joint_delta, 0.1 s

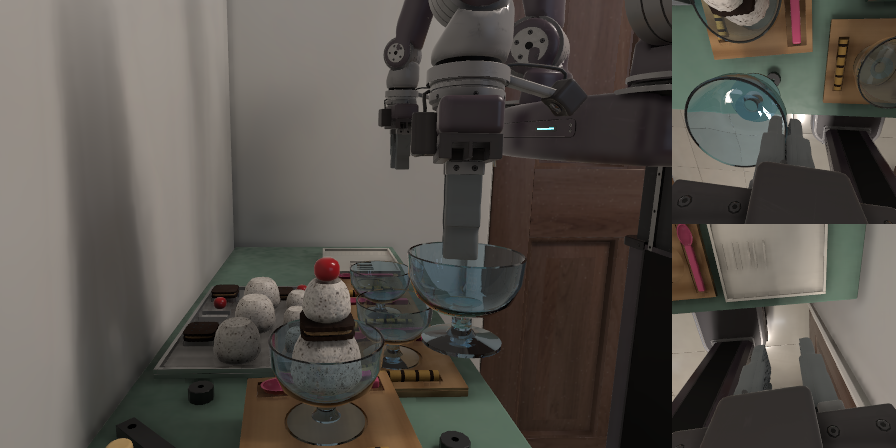R joints 34 1 41 119 -1 20 -39, 275 -333 220, 0 0 -100, 11 -99 0, 30. L joints 17 6 48 111 -21 14 -7, 324 291 180, 2 9 -100, -19 -98 -10, 6. Torso joints 808. Base. Camera 448 701 272, -3 -98 -18, -100 3 1

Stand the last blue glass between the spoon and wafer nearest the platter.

R500500500500501500498500 L362460545505505501632495 B500500500
